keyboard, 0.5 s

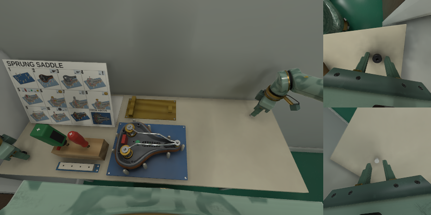R 458 577 366, -2 100 0, -63 -1 -78, 33. L -597 606 166, 0 100 1, -92 -1 39, 44. Base. Camera 615, 0 83 56, 100 0 0

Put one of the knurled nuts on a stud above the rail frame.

L> x21
